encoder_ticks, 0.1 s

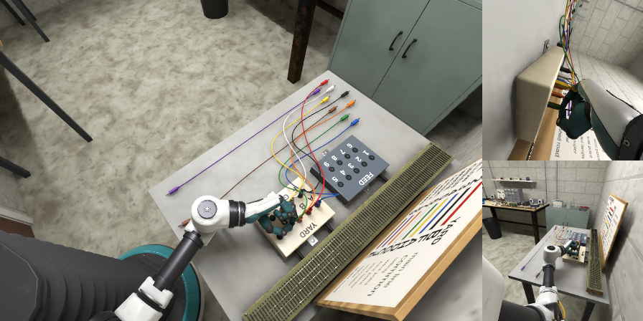R joints 8 14 74 -68 -56 19, 468 -497 69, -13 -94 -33, 98 -17 11, 0, tips 17 38 107, 19 53 108, 6 45 63, -10 43 55, -22 42 50. Torso joints 428. Base. Camera 292 -471 694, 40 25 -88, 45 -89 -5
2140,2209,2888,1275,1415,2266,0,17,38,107,19,53,108,6,45,63,-10,43,55,-22,42,50,428,0,0,2048

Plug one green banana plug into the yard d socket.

2139,2207,2888,1271,1416,2266,0,19,49,100,21,44,102,6,45,64,-10,43,56,-22,41,51,428,0,0,2048
